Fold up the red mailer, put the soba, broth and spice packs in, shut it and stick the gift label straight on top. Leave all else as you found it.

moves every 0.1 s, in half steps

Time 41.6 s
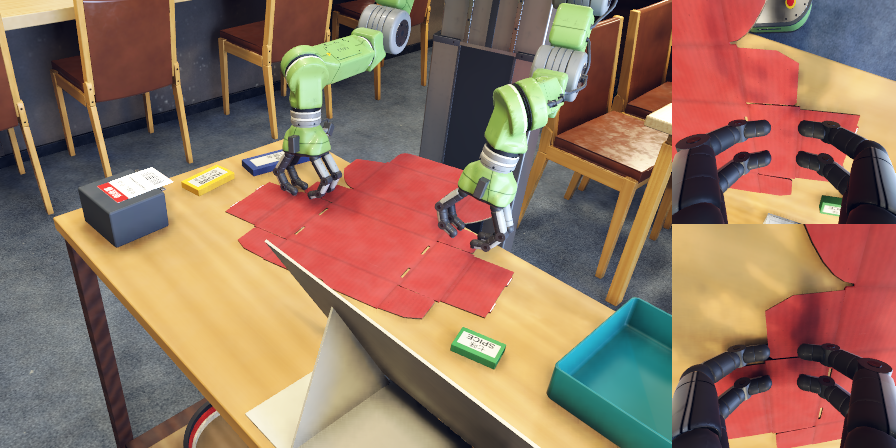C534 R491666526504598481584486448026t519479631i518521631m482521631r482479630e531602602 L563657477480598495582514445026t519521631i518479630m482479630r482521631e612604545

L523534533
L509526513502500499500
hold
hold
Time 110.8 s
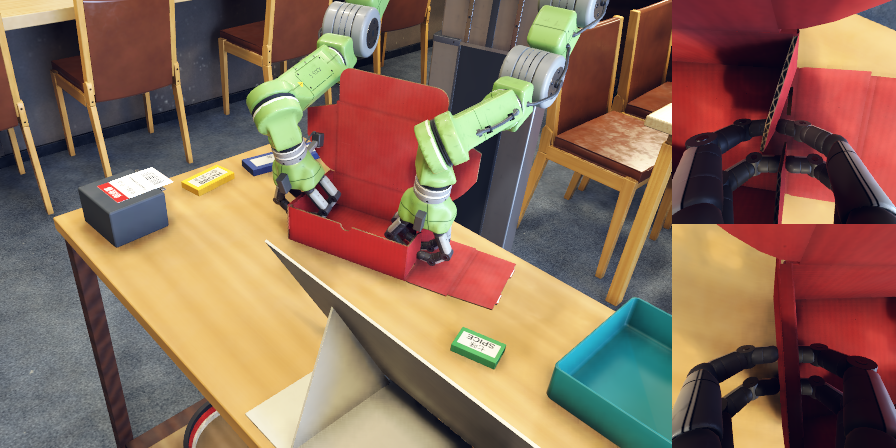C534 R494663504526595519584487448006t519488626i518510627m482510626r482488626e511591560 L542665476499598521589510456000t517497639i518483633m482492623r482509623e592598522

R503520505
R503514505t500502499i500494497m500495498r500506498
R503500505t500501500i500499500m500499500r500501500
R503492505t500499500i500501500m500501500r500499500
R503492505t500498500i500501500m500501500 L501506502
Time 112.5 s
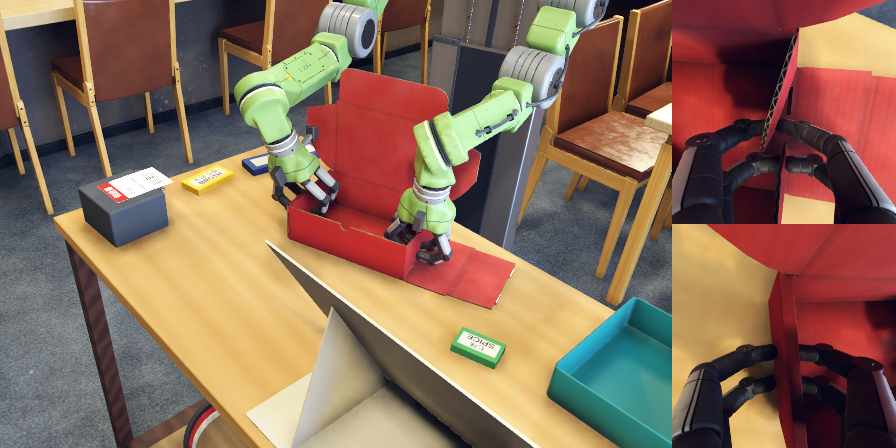C534 R495660504536592512581476446012t519487631i518515630m482517630r482483630e509592563 L542665476499598521589510456000t517497639i518482633m482492623r482509623e592598522

Rt500506495i500488494m500488494r500512494
Rt500512491i500480488m500480488r500520488
Rt500513491i500481488m500481488r500519488
Rm500485491r500517489
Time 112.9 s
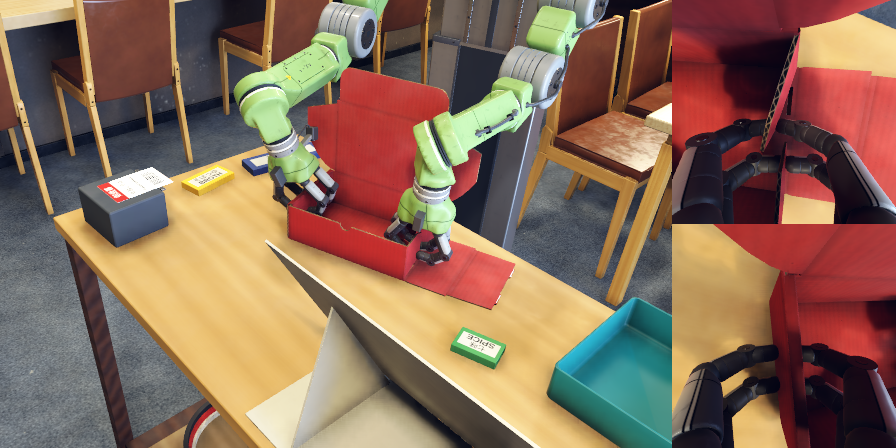C534 R495661504536592513581476446007t519488629i518511628m482511627r482488628e509592563 L542665476499598521589510456000t517497639i518482633m482492623r482509623e592598522

hold
hold
hold
R504502500504498503500
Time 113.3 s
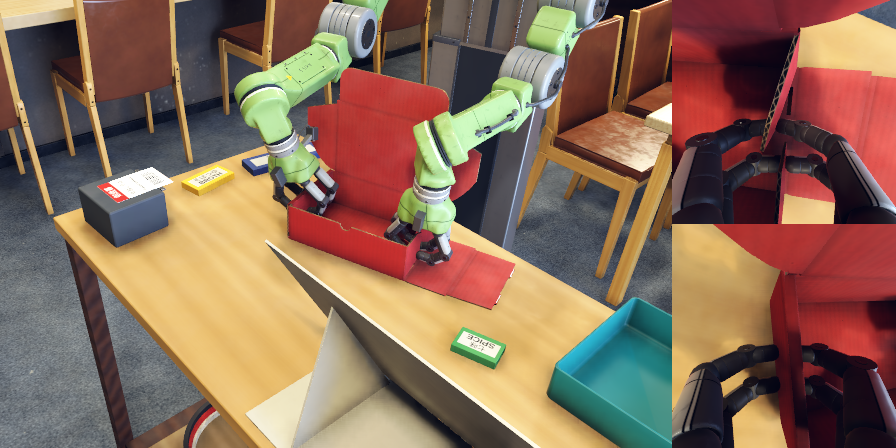C534 R495661504535593513581477447006t519489629i518511628m482511627r482488628e509592563 L542665476499598521589510456000t517497639i518482633m482492623r482509623e592598522

R503508501508496507500
R503514501507496510500
R503520501506498508500
R503528501504498505500
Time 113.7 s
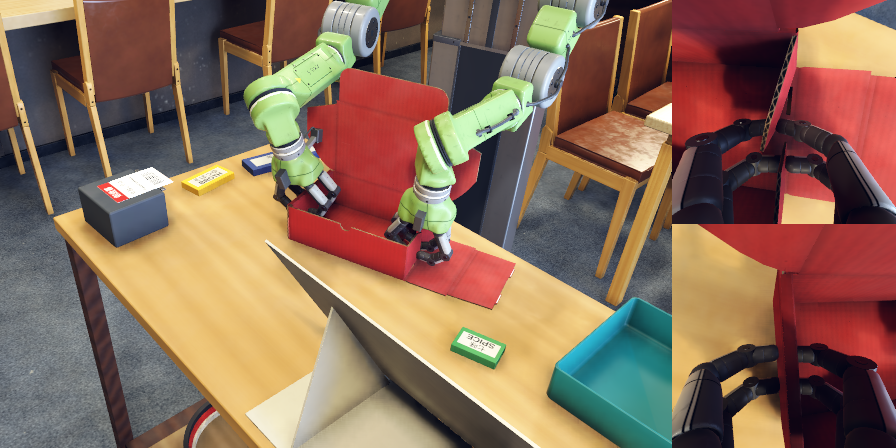C534 R495662504528594518584485448006t519489628i518510627m482510626r482488627e510591561 L542665476499598521589510456000t517497639i518482633m482492623r482509623e592598522

R503534501504498503500
R501534502
hold
hold
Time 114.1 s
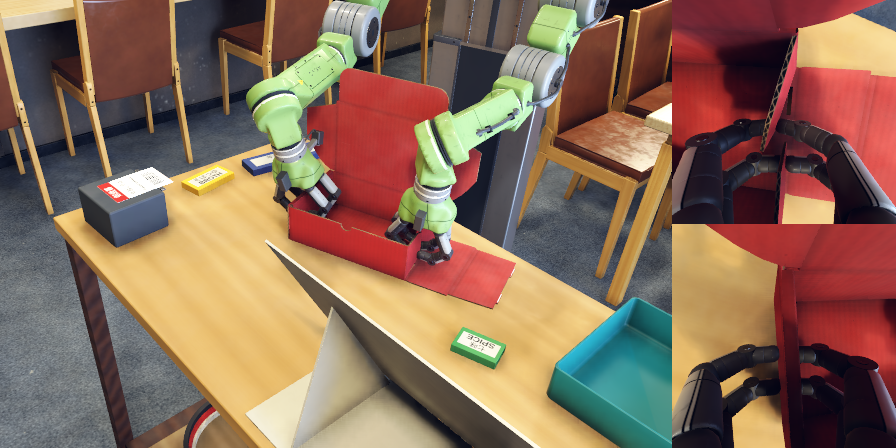C534 R494663504527595519585486448006t519489627i518511626m482511626r482489625e510591560 L542665476499598521589510456000t517497639i518482633m482492624r482509623e592598521

Rt499511495i500483491r500516493
Lt501502500i500510496m500507496r500493496
R504520503 Lt501501500i500504499m500503499r500497499
R504514503 Lt500499500i500499500m500499500r500501500
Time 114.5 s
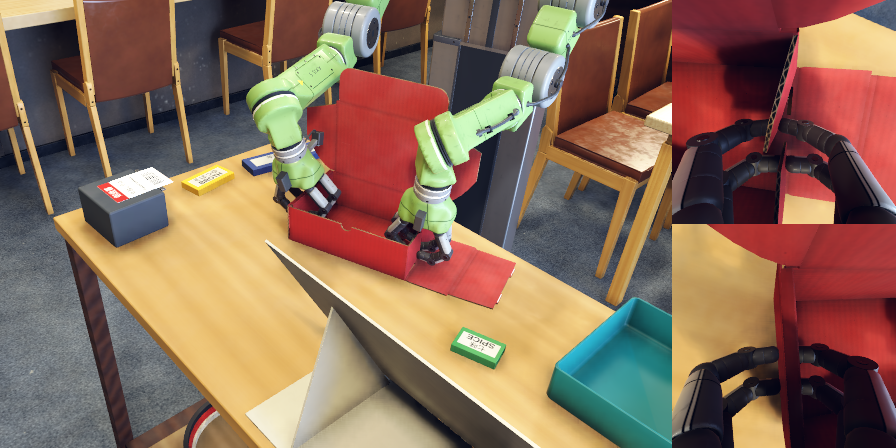C534 R494663504526595519584487448006t518489628i518511626m482511626r482489625e511591560 L542665476499598521590510457000t517500640i518484632m482492624r482509623e592598521

L500504500t500499499
R504514503 L500502500t500500499i500497500m500498500r500502500
L502498499t500502500i500498500m500497500r500503500
L502494499t500509498i500496499m500493502r500507502
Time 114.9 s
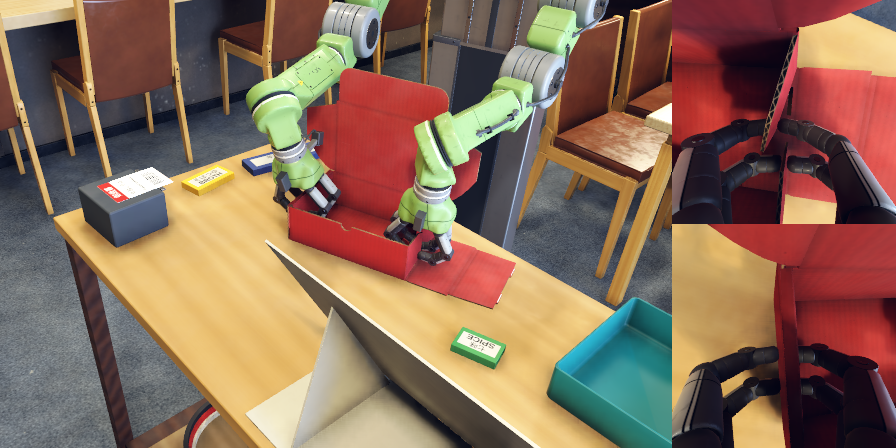C534 R494663504527595519584487448006t518489628i518511627m482511626r482489625e511591560 L542665476499598521589510457004t517500639i518480633m482491624r482511623e592598522

L500488500t501520495i500492498m500486505r500514505
L500486500t501523493i500488498m500481506r500519509
L500484500t501520496i500486505m500479512r500518513
L499480498t501513498i500491504m500486508r500514510
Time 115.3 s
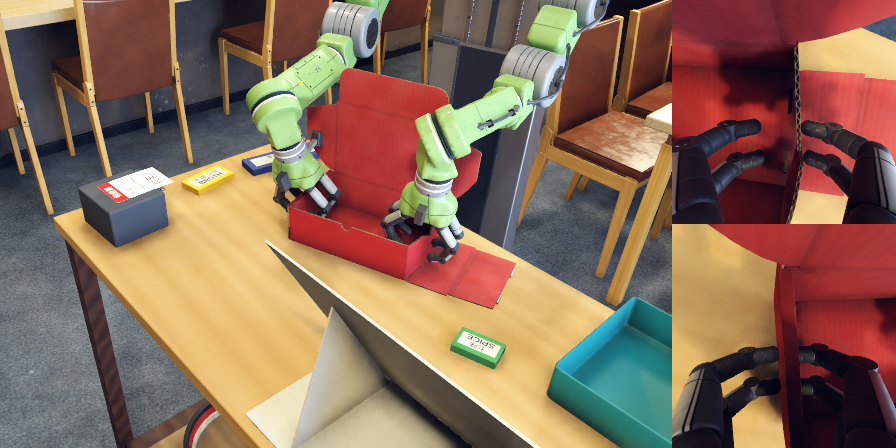C534 R494663504527595519584487448006t518489628i518511627m482511626r482489625e511591560 L542661476499598521589510457043t518526633i518467634m482469634r482532635e592597522

L498458492493502508500i500497501m500494503r500507504
L500432482486506516500t500503499i500502496m500500497r500501498
L519422471487504515500t500501499i500504496m500502495r500498495
L539426461496502511500t500500498i500503497m500503496r500497494
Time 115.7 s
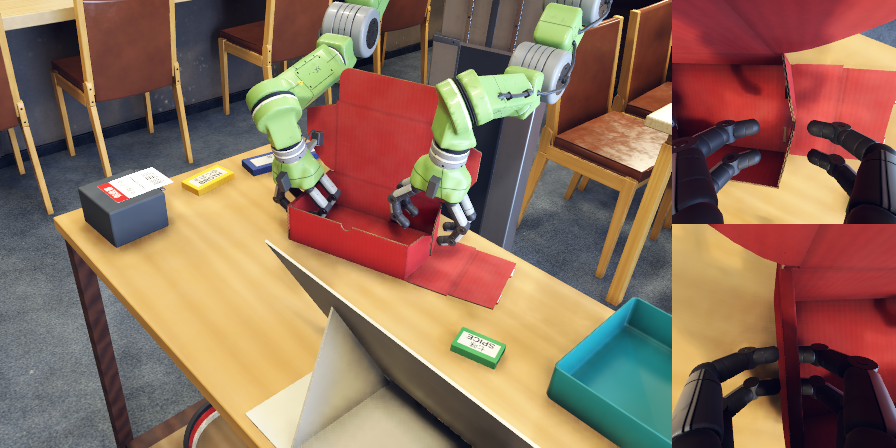C534 R494663504527595519584487448006t518489628i518511627m482511626r482489625e511591560 L545647471490599513587515453046t519530632i518468631m482468632r482534634e595597524

L566454457501500506500r500496496
L588482461
L599506465499500498500
L597522466496502495500
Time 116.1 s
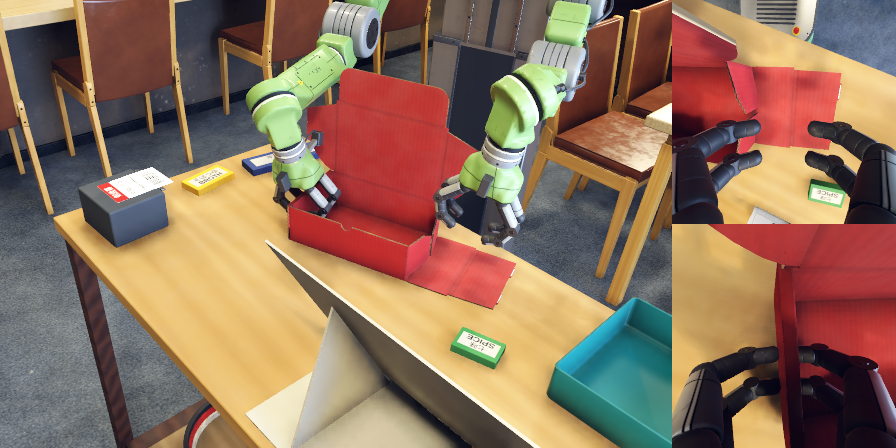C534 R494663504527595519584487448006t518489628i518511627m482511626r482489626e511591560 L563644463488598513587517453045t519530630i518469631m482469631r482531631e602595523

L579550470490502494500
L557574476485500492500
L531578485486500494500
L513566494
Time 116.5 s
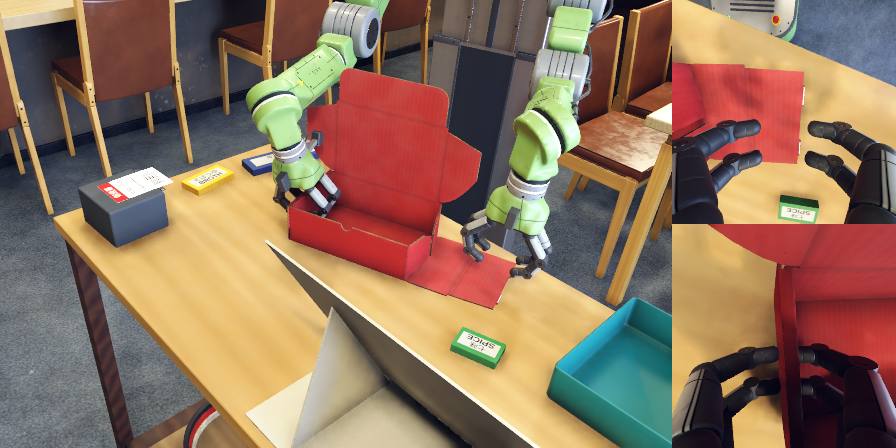C534 R494663504527595519584487448006t518489628i518511627m482511626r482489626e511591560 L573658459492600505587509451045t519530630i518469631m482469631r482531631e606600527

L504540498
L500516500
hold
hold
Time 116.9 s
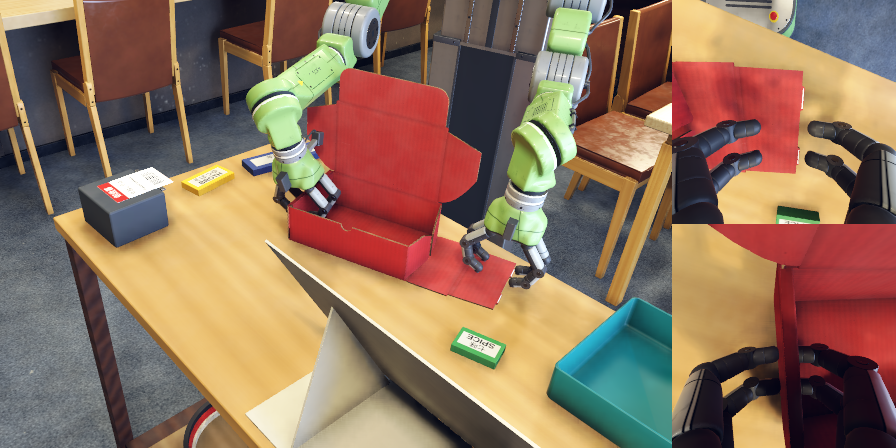C534 R494663504527595519584487448006t518489628i518511627m482511626r482489626e511591560 L574661458492600504587509451045t519530630i518469631m482469631r482531631e606601527

hold
hold
hold
L499502498
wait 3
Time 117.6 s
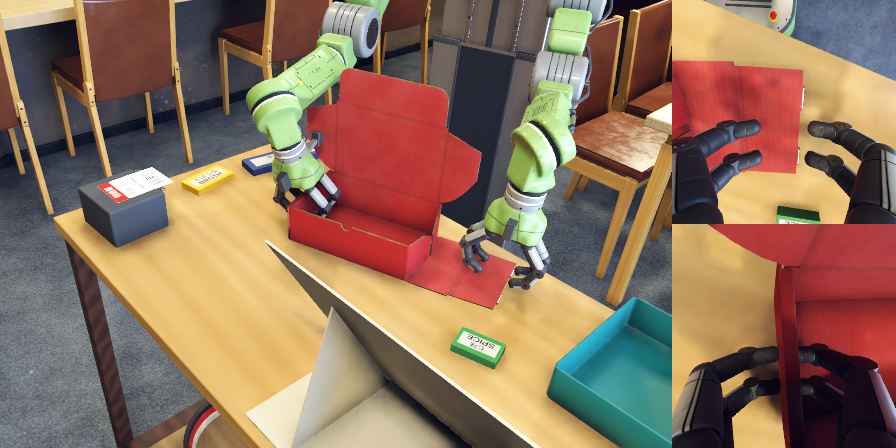C534 R494663504527595519584487448006t518489628i518511627m482511626r482489625e511591560 L574662458492600504587509451045t519530630i518469631m482469631r482531631e606601527

L501514502
L503528501500498500500
L503528501
L501520502
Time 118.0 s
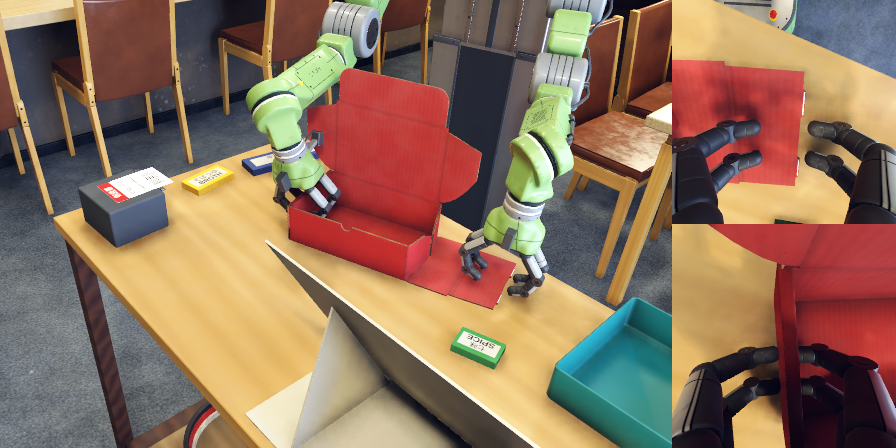C534 R494663504527595519584487448006t518489628i518511627m482511626r482489625e511591560 L574667459492600504587509452045t519530630i518469631m482469631r482531631e606602528

L495510503
L489504505
L487502509t500501501i500503499m500503499r500497499
L487502509t500498500i500506498m500506498r500494498
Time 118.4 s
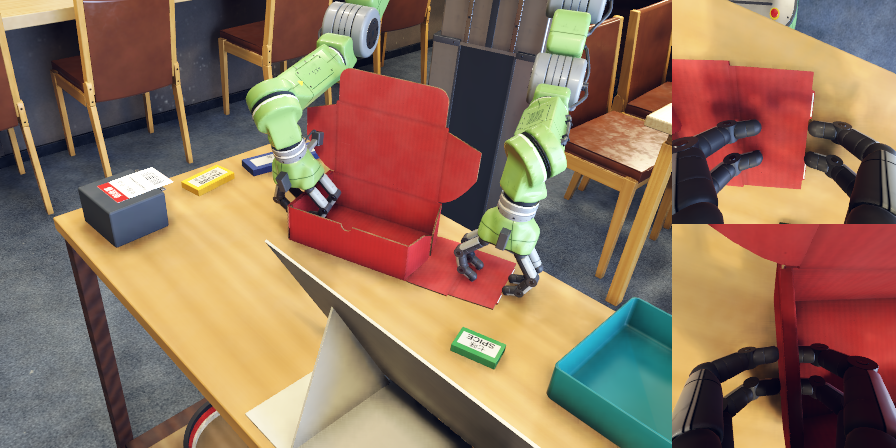C534 R494663504527595519584487448006t518489628i518511627m482511626r482489626e511591560 L572667460492600504587508452045t519531631i518471630m482470630r482530630e606602528

Lt500496500i500509498m500509498r500492498
L495502504t500498500i500503499m500503499r500495499
Li500499500m500499500r500496499
Lt500500501i500497501m500497501r500497499
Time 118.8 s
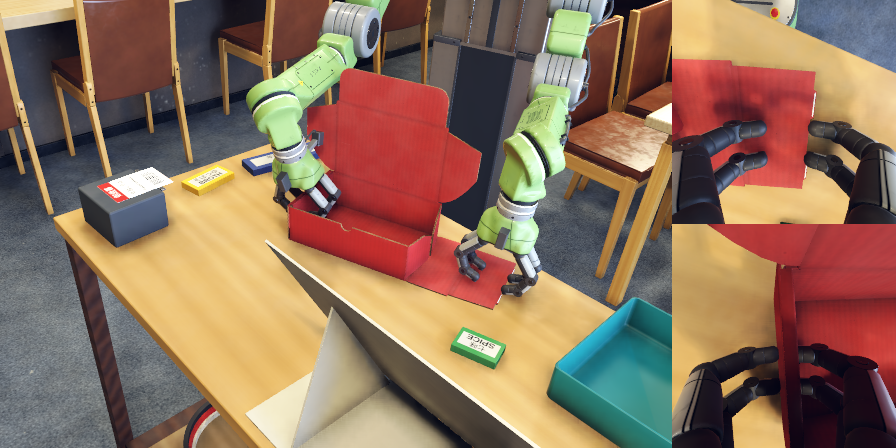C534 R494663504526595519584487448006t518489628i518511627m482511626r482489626e511591560 L572667460492600504587508452040t519531631i518475629m482475629r482530630e606602528

L495502504501500502500i500496501m500496501r500498500
L495498504509500513500t500500501m500497501r500498500
L495494504515500526500r500498500
L497488504519500533500i500500501m500500501r500496499
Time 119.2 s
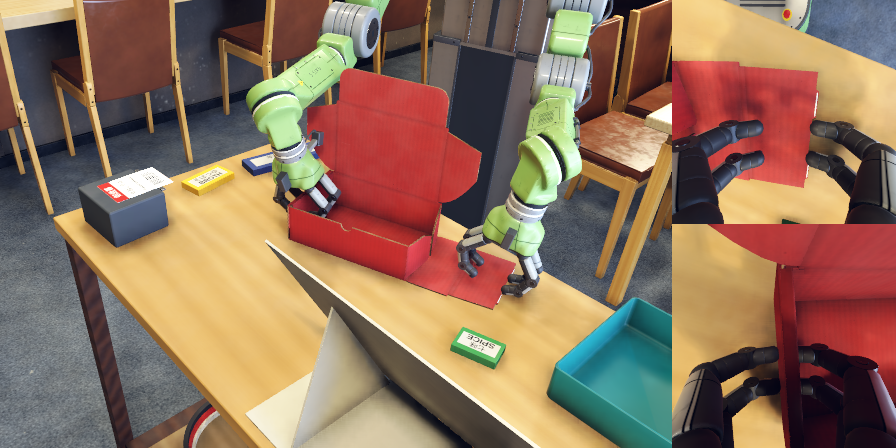C534 R494663504526595519584487448006t518489628i518511627m482511626r482489626e511591560 L571665460481598510586522453046t519533632i518472630m482472630r482532631e607602527

L497482504519500533500t500497499i500502500m500502500r500494498
L495480503514500524500t500495498i500504499m500504499r500492497
L491478504508500516500i500503499
L487476509504500509500m500501499r500493498
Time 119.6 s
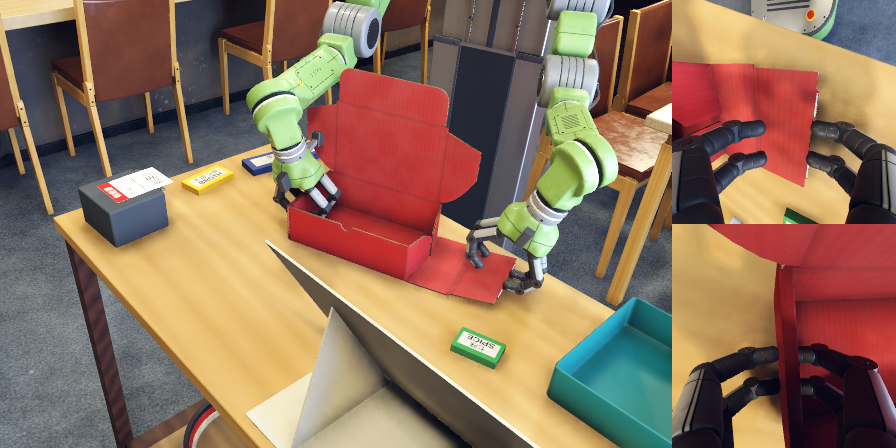C534 R494663504526595519584487448006t518489628i518511627m482511626r482489626e511591560 L571662460467593517581537456043t519534631i518475629m482475629r482532631e609601524

L483474511505500506500t500496500i500499500m500499500r500494499
L479474512t500497500i500498500m500498500r500495499
L477476516t500497500i500497501m500497501r500496500
L471476519499500498500t500497500
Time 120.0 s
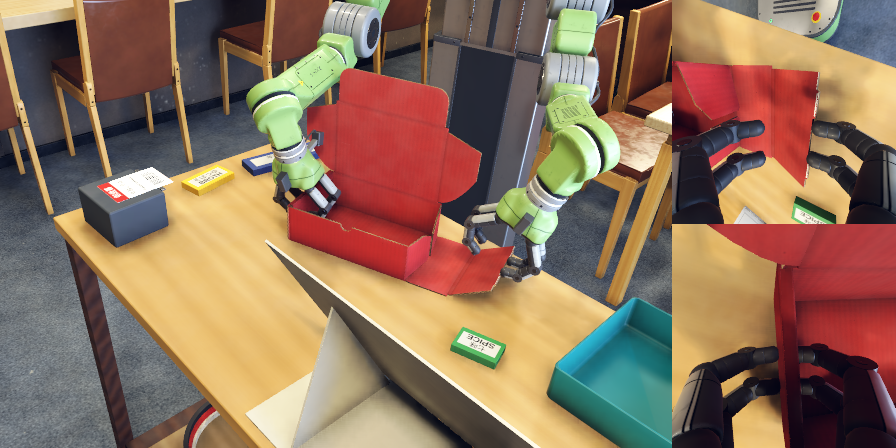C534 R494663504526595519584487448006t518489628i518510627m482511626r482489626e511591560 L569655461465592518581539456046t519535631i518473630m482473630r482533630e608600524

L468480520497500495500
L462482523496500491500m500501500r500494499
L462488523497500488500t500495500i500501500
L471498519
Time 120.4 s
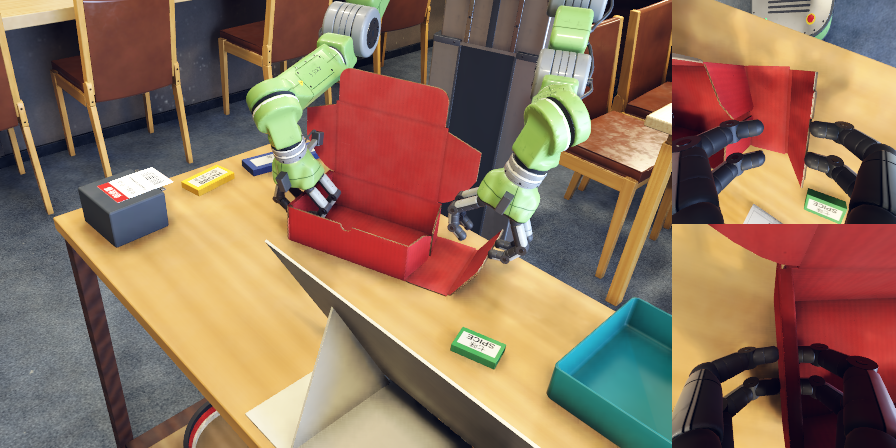C534 R494663504526595519584487448006t518489628i518511627m482511626r482489626e511591560 L564650464473595514584531455044t519532630i518472630m482473630r482530629e606600527

hold
L494510505501500502500m500499500r500499501
Li500499500r500501502
Lm500498500r500502502
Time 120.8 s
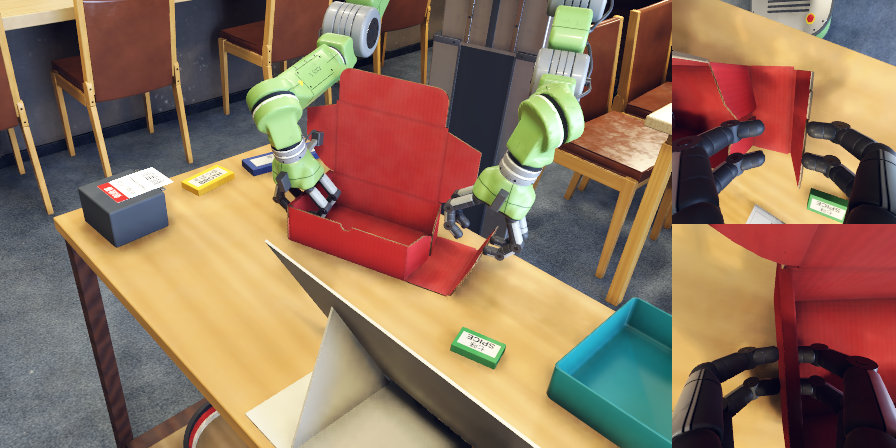C534 R494663504526595519584487448006t518489628i518511627m482511626r482489626e511591560 L563650465474596513584530455040t519529628i518473630m482472630r482527628e606600527

L499510503503502501500i500498500
L518508491500502496500
L541510480495500489500r500502502
L553522472490500485500
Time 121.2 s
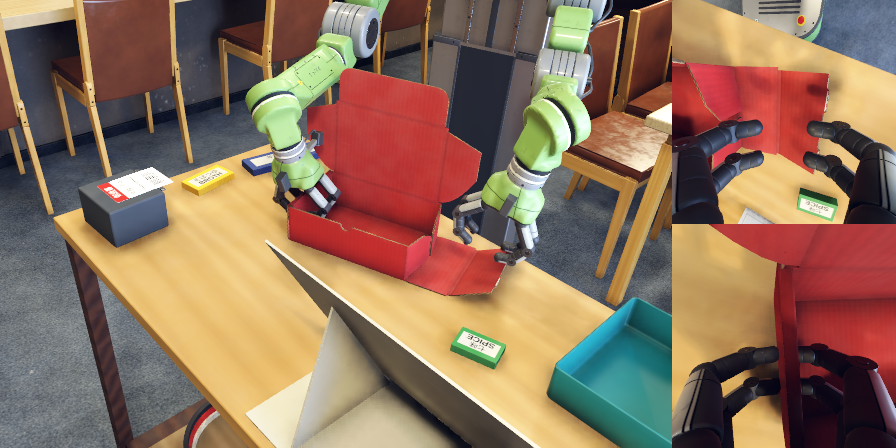C534 R494663504527594519584487448006t518489628i518511627m482511626r482489626e511591560 L568651462479597511585524454043t519530631i518471630m482471630r482529630e606600527

L552538470492500484500t500501500i500498500m500499500r500502500
L531556478498500487500m500499501
L505564487504500494500
L471550496508500494500
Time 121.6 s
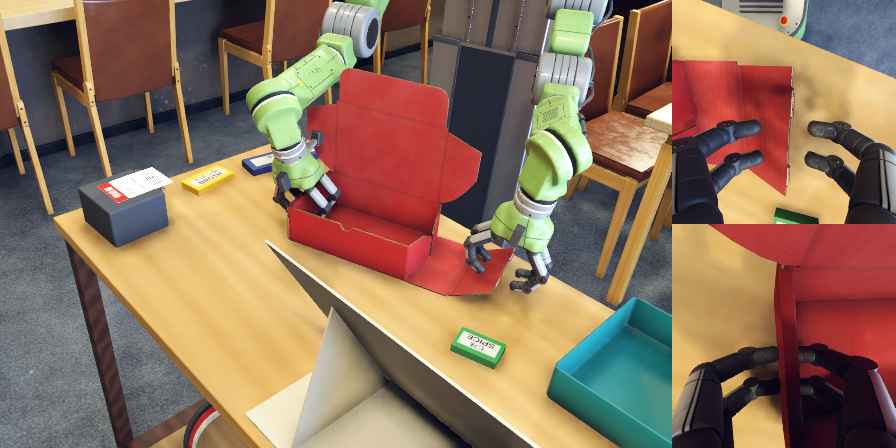C534 R494663504526595519584487448006t518489628i518511627m482511626r482489626e511591560 L573663457486598512587518453045t519530630i518469630m482470631r482531630e606600524

L450528502510500493500
L439508503510500493500r500500501
L439498508511500495500
L444490514507500496500
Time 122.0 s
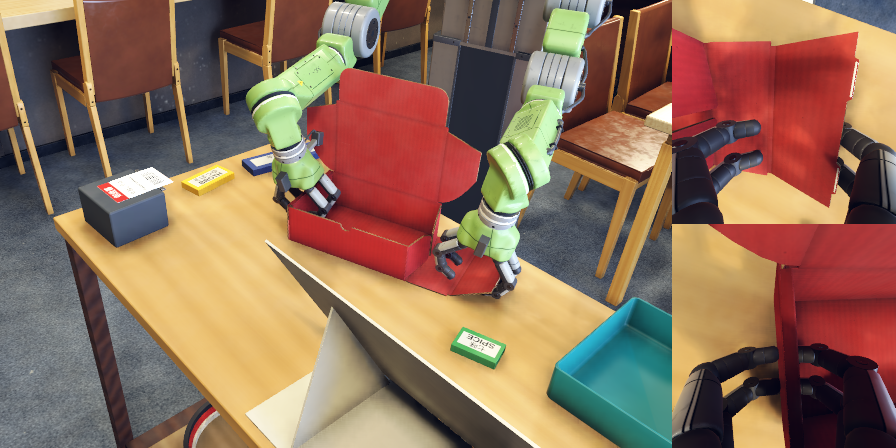C534 R494663504527595519584487448006t518489628i518511627m482511626r482489626e511591560 L561665459491598520588517455045t519531630i518469630m482470631r482531631e600598516

L452486521
L463480520
L470472517
L474462515t500496499
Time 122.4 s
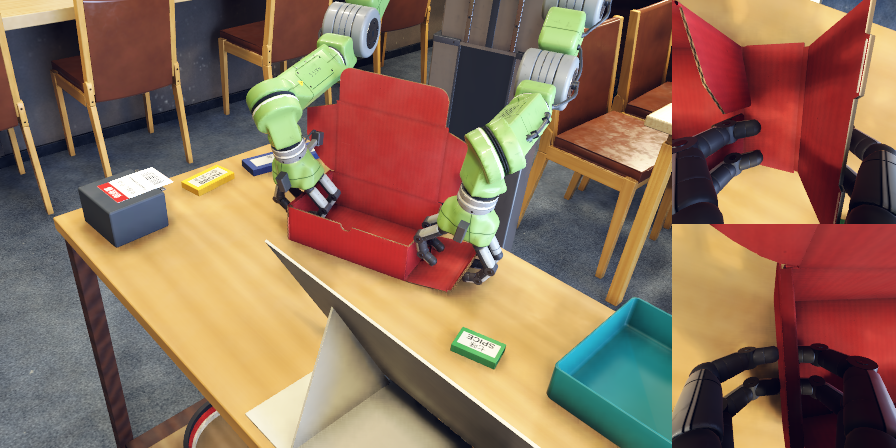C534 R494663504526595519584487448006t518489628i518511627m482511626r482489626e511591560 L554660462492598519588516455048t519533631i518469630m482470631r482532631e597597517

L474454515r500498499
L470456517t499495500m500499500
L465458519r500497499
L460464522r500497499
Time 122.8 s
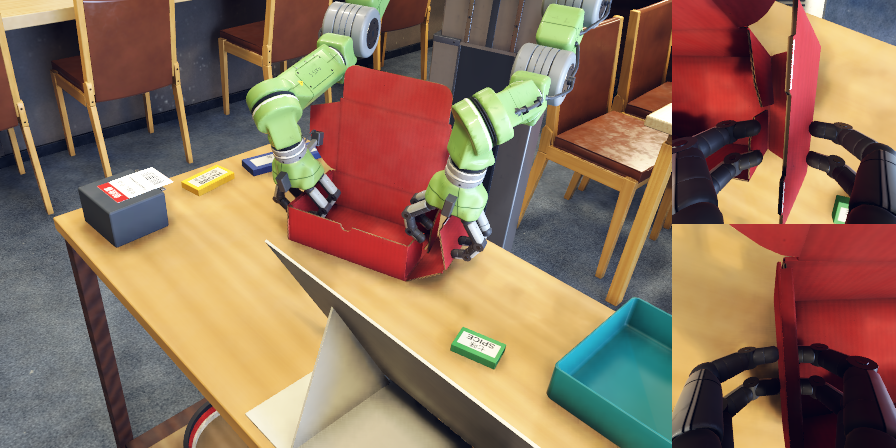C534 R494663504526595519584487448006t518489628i518511627m482511626r482489626e511591560 L548650466492598519588516455046t518531631i518469630m482470631r482532630e595595518

L456470524t500496499r500497499
L452478526503500501500t500496499r500496500
L452486526
L470494517
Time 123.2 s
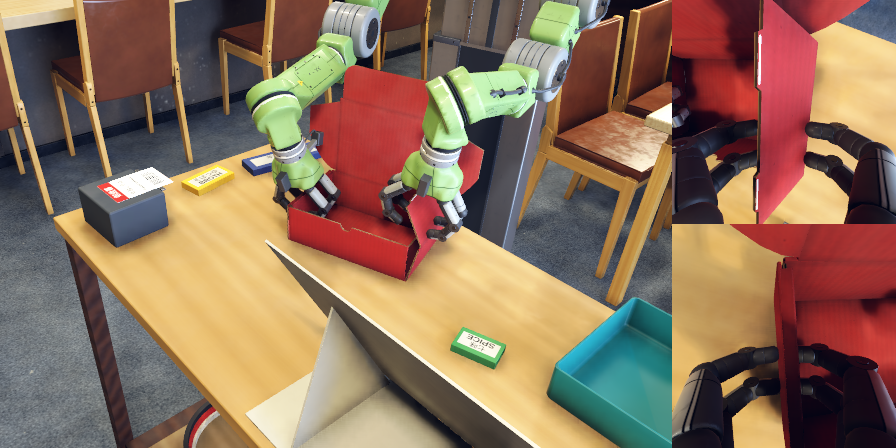C534 R494663504527595519584487448006t518489628i518511627m482511626r482489626e511591560 L538645471492598520588516455042t518528630i518469630m482469631r482529630e591594518

L490500507t500500501
hold
Lt501502501r500500501
L506498499501500502500t501501500i500502500m500503499
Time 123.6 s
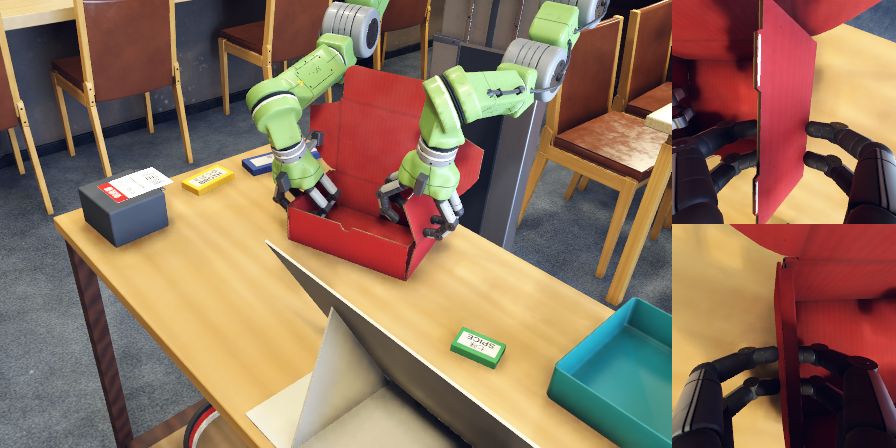C534 R494663504526595519584487448006t518489628i518511627m482511626r482489626e511591560 L538645471491598520588517455043t518529631i518469630m482469631r482529631e590594518

L532480498502498513500i500508501m500505500
L564464493502498523500i500505501m500505500
L587458482503498525500i500505500m500505500
L597464470503498521500i500505500m500505500
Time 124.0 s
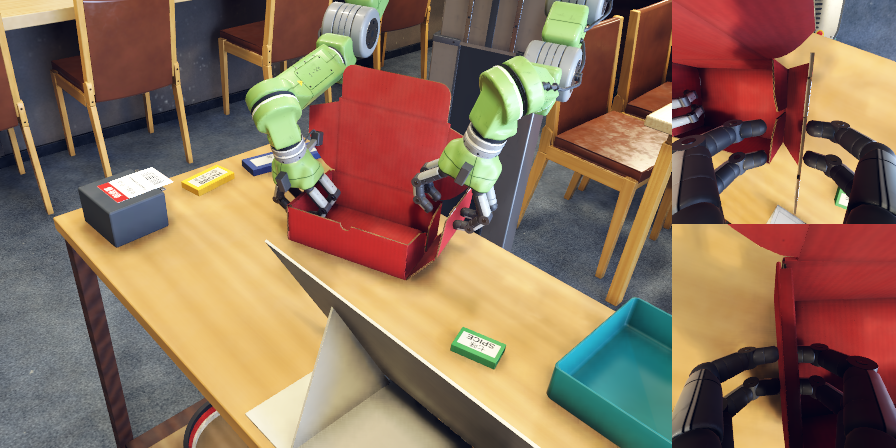C534 R494663504527595519584487448006t518489628i518511627m482511626r482489626e511591560 L552638468476595521585531457038t519529631i518475631m482475631r482529631e599595522

L598478459503500512500t500497499i500505498m500504498r500494498
L597492453502500504500t500490497i500513494m500512495r500484494
L595504449t500498500i500501500m500502500r500498500
L593516448t500497501m500499502r500498501
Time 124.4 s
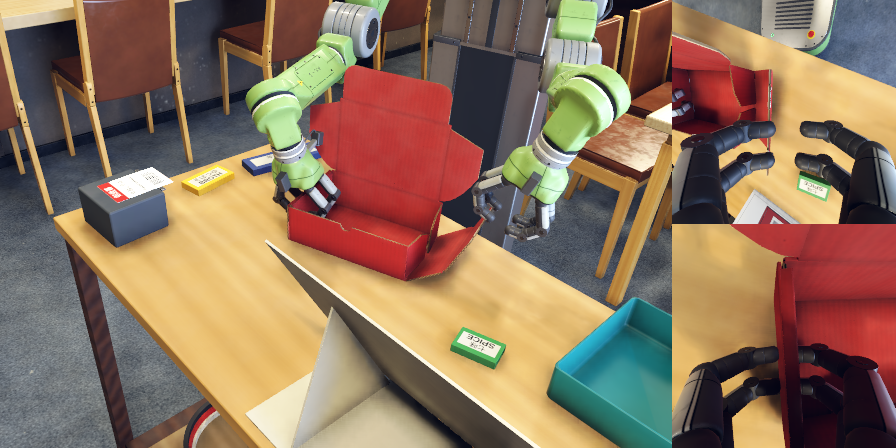C534 R494663504527595519584487448006t518489628i518511627m482511626r482489626e511591560 L570636460472594522584535457022t519522629i518484627m482483628r482519628e606592519

L584538454t500502501i500498502m500499502r500500502
L573560462t500494498i500508496m500509496r500489496
L548570474t500498501i500498501m500499501r500500501
L518564491
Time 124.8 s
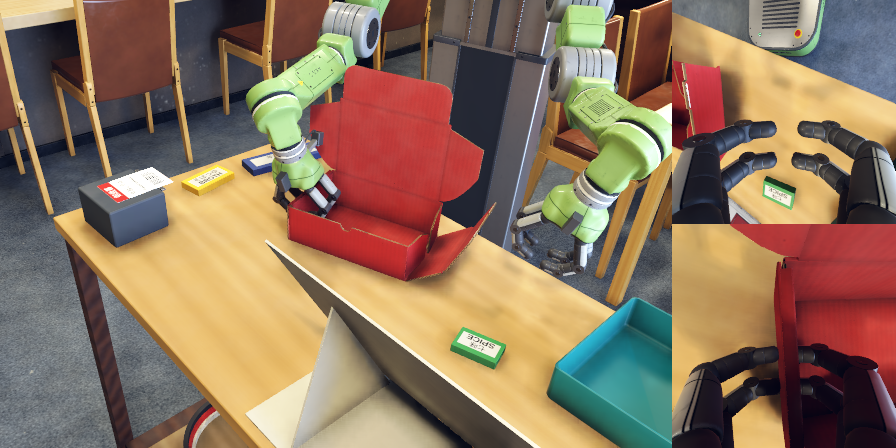C534 R494663504526595519584487448006t518489628i518511627m482511626r482489626e511591560 L585649452473593523584535458021t519521630i518483629m482484629r482517629e610594514

L488532517503500496500
L467494538508500494500
L453472541510500493500
L444464536508500494500m500499500
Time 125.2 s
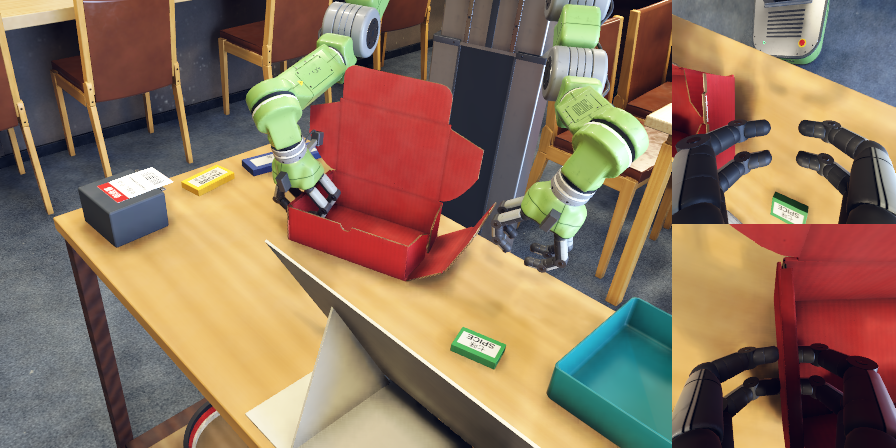C534 R494663504526595519584487448006t518489628i518511627m482511626r482489626e511591560 L578648459476593528585534459027t519521631i518479631m482480631r482521631e608595516

L433466537508500494500
L426472541509500496500
L423486542509500500500
Re499504498 L421500543508500503500e478502511
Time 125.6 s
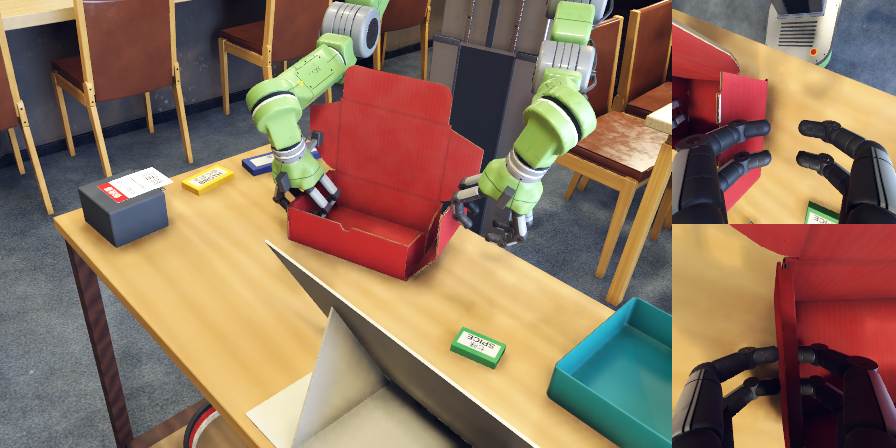C534 R494663504526595519584487448006t518489628i518511627m482511626r482489626e511591560 L563643467478592533586534461027t519521631i518479631m482479631r482521631e603593518

L424510540504500505500
L427512533501498506500
L439516530498498505500
L452518526495500504500m500499500
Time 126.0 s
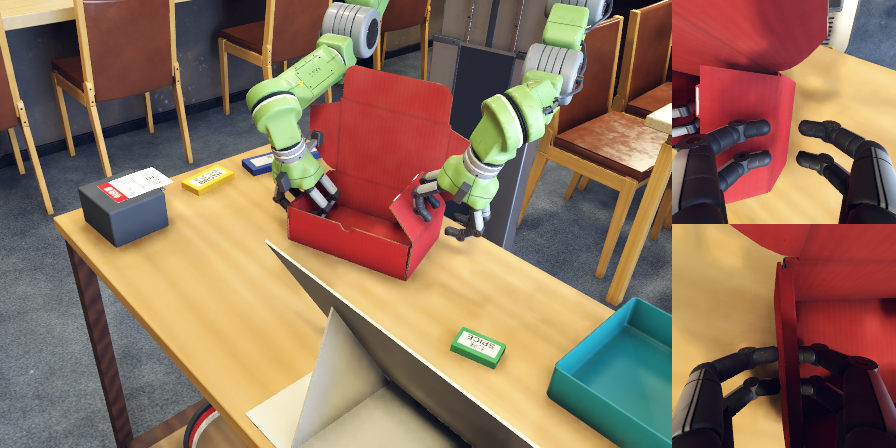C534 R494663504526595519584487448006t518489628i518511627m482511626r482489626e511591560 L548646474476591533585536462027t519521631i518479631m482479631r482521631e600596521

L465522519495500503500
L474524515496500502500
L481528511502500499500m500494504
L487532509505502493500m500491507
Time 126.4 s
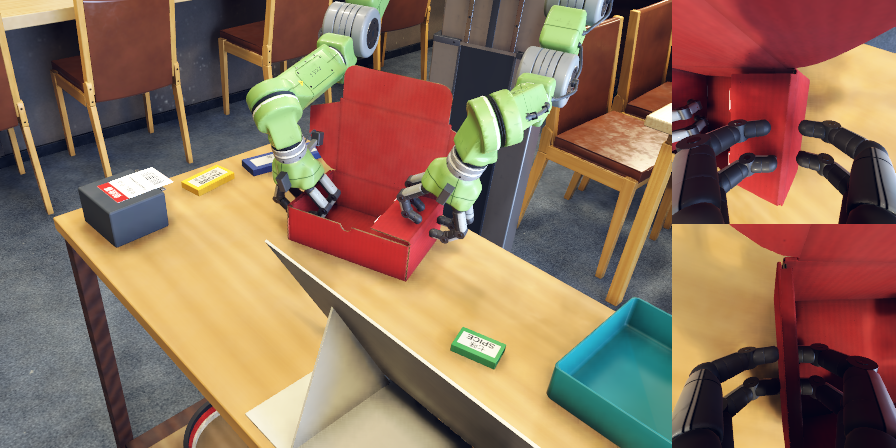C534 R494663504526595519585487448006t518489628i518511627m482511626r482489626e511591560 L543649477475592531585536461027t519521631i518479631m482485624r482521631e599598523

L489538505508502489500m500489510
L495542503512502488500m500491509
L500534500510500488500m500496504
L502530499506500490500t499499499m500500501
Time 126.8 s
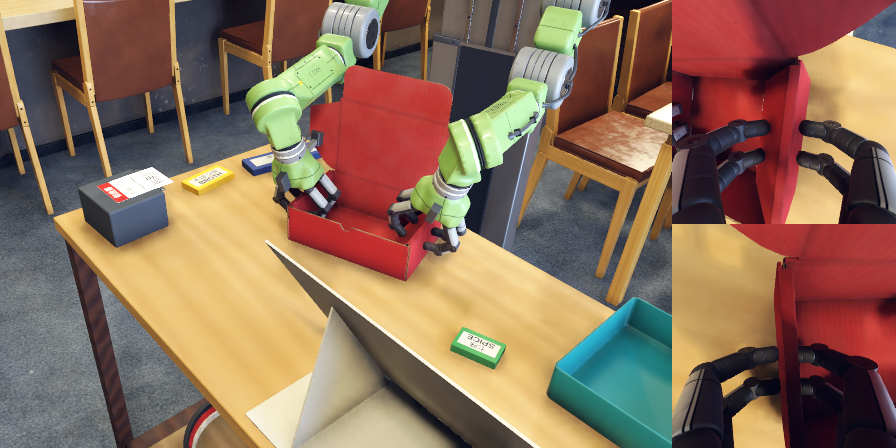C534 R494663504527595519584487448006t518489628i518511627m482511626r482489626e511591560 L542657478483591537587532463027t519522631i518479631m482472634r482522631e595597519

L502518499m500503500
L500506500m500504499
Lm500505498
Lm500506497
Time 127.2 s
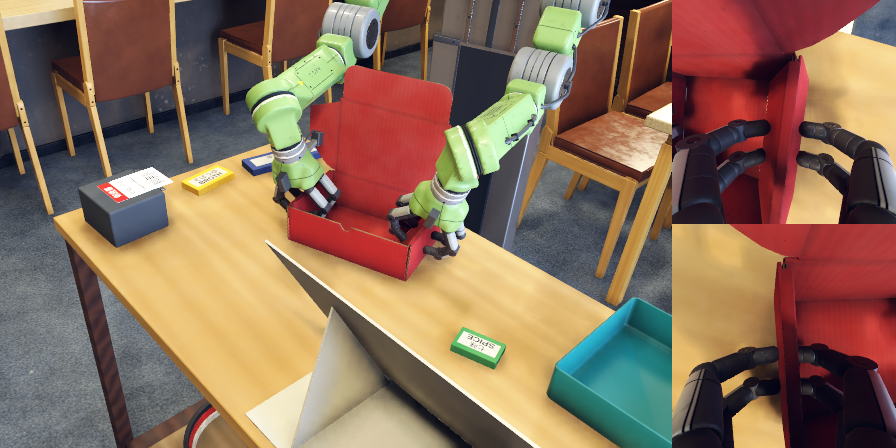C534 R494663504527595519584487448006t518489628i518511627m482511626r482489626e511591560 L542658478484591538587531463027t518522630i518479631m482473634r482522631e594597518

Lm500507497
L502504499501500497500m500507497
L502508499501502493500m500508496
L504510498498502492500
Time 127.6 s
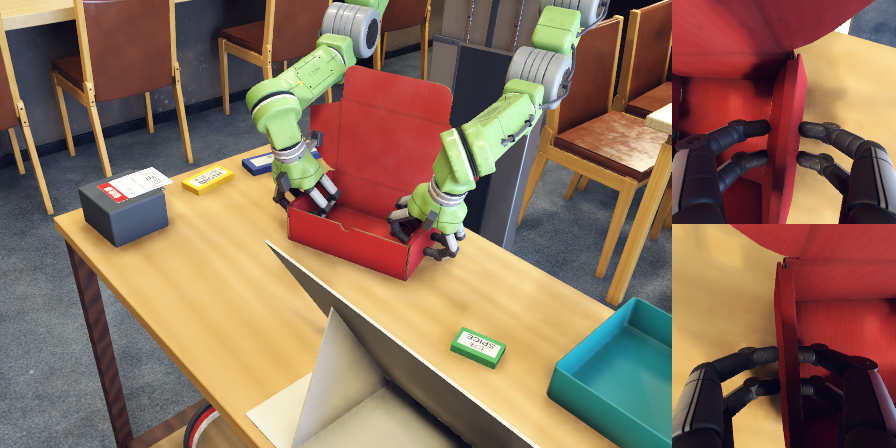C534 R494663504527595519584487448006t518489628i518511627m482511626r482489626e511591560 L542660478487591539588528462026t518521630i518479631m482477631r482522631e593597517

L505510497496502493500m500507497
L506510499496502491500
L505508497496502491500
L505506497496502493500
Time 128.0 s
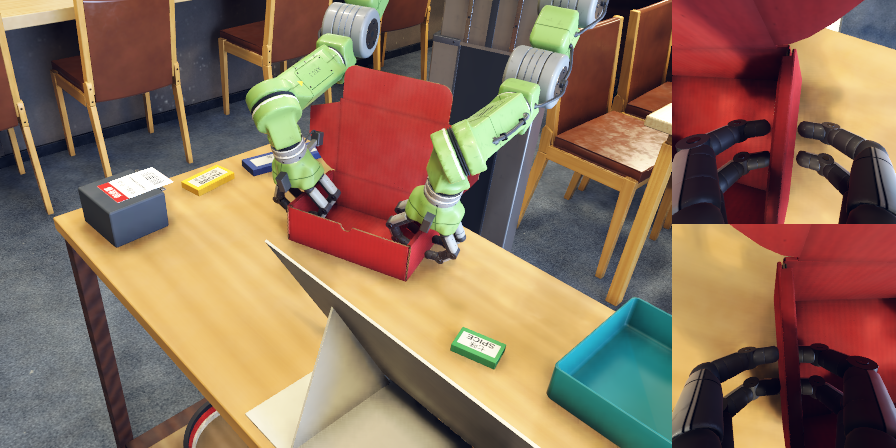C534 R494663504527595519584487448006t518489628i518511627m482511626r482489626e511591560 L543661477493593536589522459026t518521630i518479631m482479629r482522631e592596517

L506506499497502495500
L506506499497502495500
Lm500505500
L504506500500500496500
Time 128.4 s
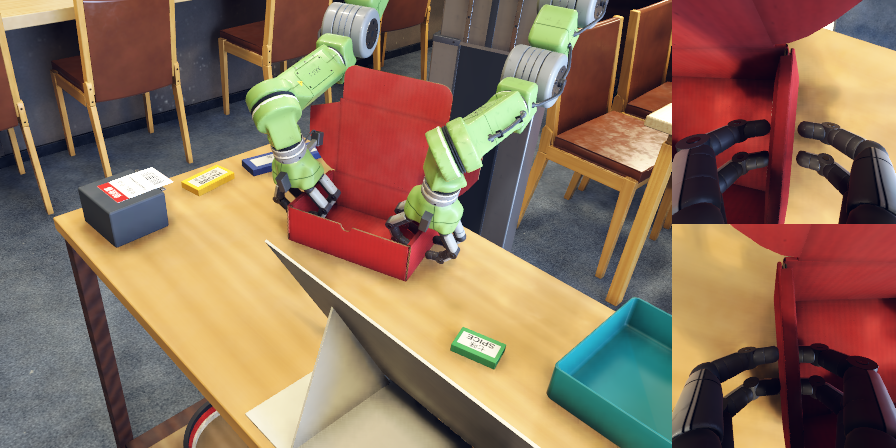C534 R494663504527594519584487448006t518489628i518511627m482511626r482489626e511591560 L544661477496594534589519458026t518521630i518479631m482478630r482522631e591596518

hold
hold
hold
Lm500506500
hold
hold
hold
Lm500507499
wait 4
Lm500507499
hold
hold
L506510499501500497500
L506516499502500495500
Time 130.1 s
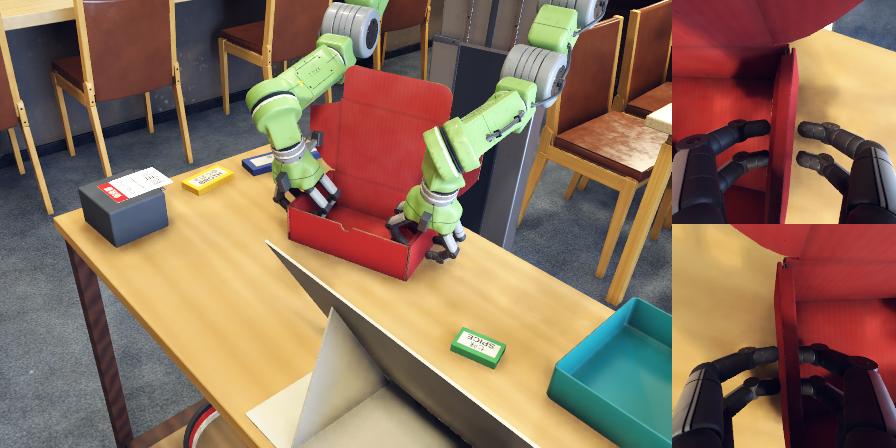C534 R494663504527595519584487448006t518489628i518511627m482511626r482489626e511591560 L543661477497594534589518457026t518521630i518479631m482478631r482522631e591596517

L506520499501500493500
L506520499499500494500m500509498
L506520499499500494500
L506520499499500494500
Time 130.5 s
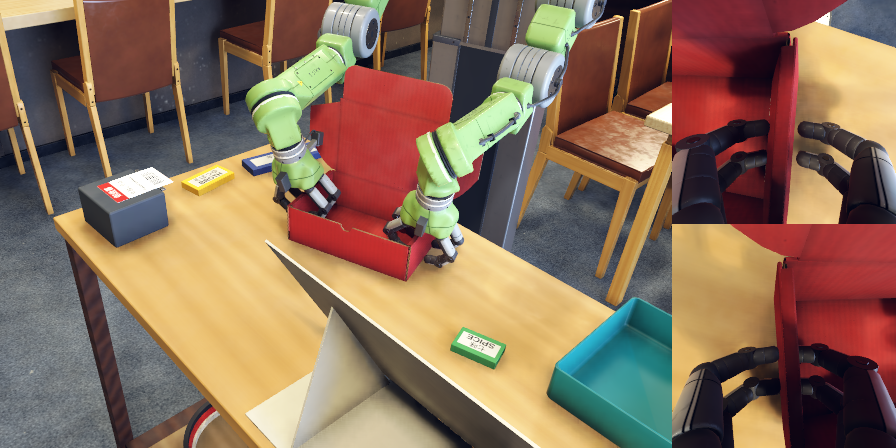C534 R494663504527594519584487448006t518489628i518511627m482511626r482489626e511591560 L543664477501594534589515456026t518521630i518478631m482476631r482522631e589596516

L508516498i500501500m500511497
Lm500512497
Lm500512496
Lm500513496
hold
Lm500514496
Li500501499m500514495
Lm500515495
hold
Li500501500m500515495
Lm500516495
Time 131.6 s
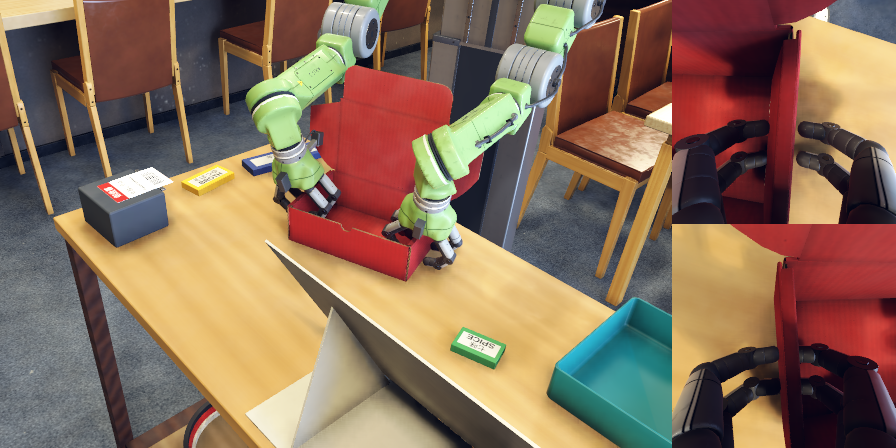C534 R494663504527594519584486448006t518489628i518511627m482511626r482489626e511591560 L543665477502594533589514456026t518521630i518479630m482476631r482521631e589596516

Lm500516494
hold
Li500501500m500517494
hold
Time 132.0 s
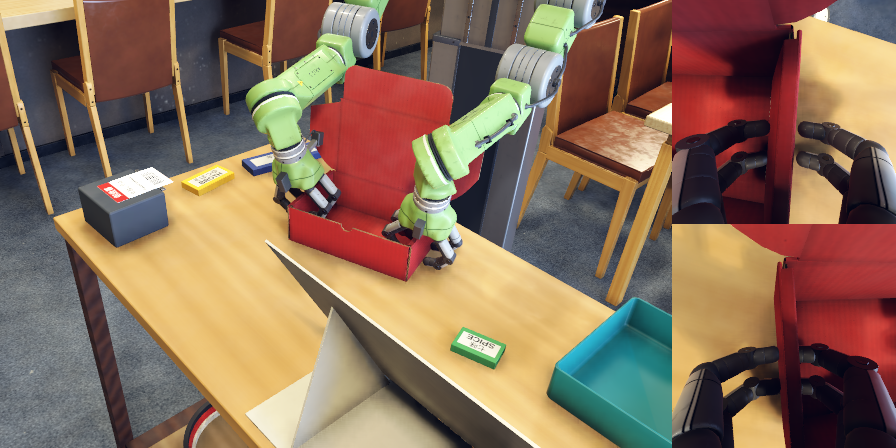C534 R494663504527594519584486448006t518489628i518511627m482511626r482489626e511591560 L543665477502594533589514456026t518521630i518479630m482477631r482521631e589596516

hold
Lm500517494
Lt501500500
Lm500517493r500499499
hold
Li500501501m500517493
hold
Lm500518493
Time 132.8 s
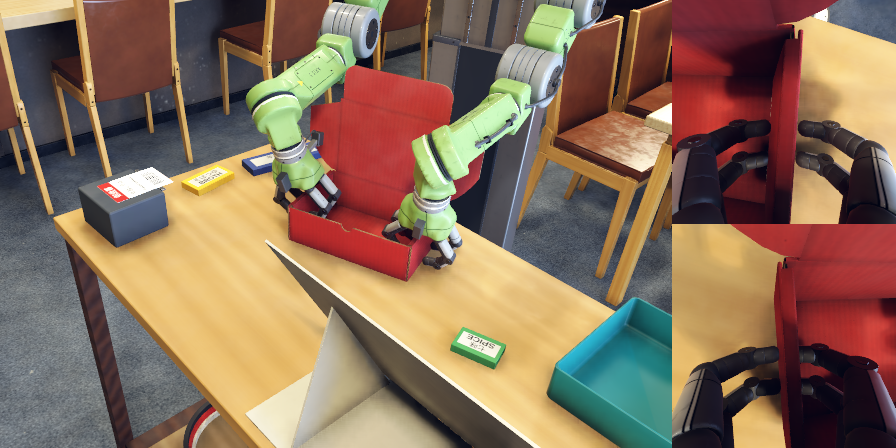C534 R494663504527594519584486448006t518489628i518511627m482511626r482489626e511591560 L543665477502594533589514456025t519521630i518479631m482478631r482521630e589596516

Li500500501
Li500499500r500500501
hold
hold
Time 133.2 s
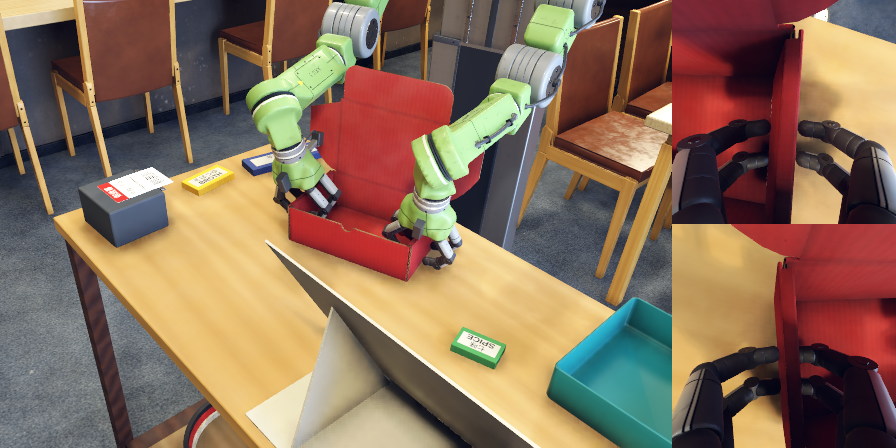C534 R495663504527594519584486448006t518489628i518511627m482511626r482489626e511591560 L543665477502594533589514456026t519521630i518479631m482478631r482521631e589596516

hold
L510506497t500501501r500501500
L510496497502496504500t500503501i500497500m500515494r500504500
L508486498505494511500m500514494
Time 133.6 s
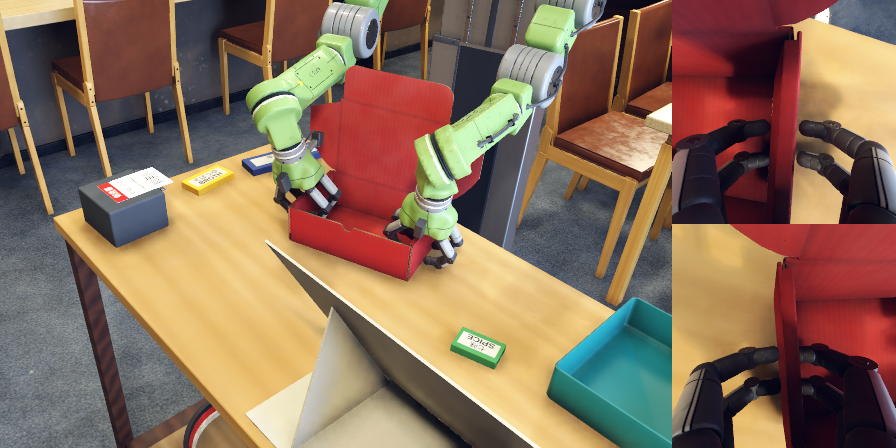C534 R495663503527594519584486448006t518489628i518511627m482511626r482489626e511591560 L543664478500594534589516457029t519522631i518477631m482480631r482523631e590596517

R502514508 L505478497507494514500t500502500r500502500
L503476496504494513500m500511494
L503482496502494508500
L504492498502496504500m500509494
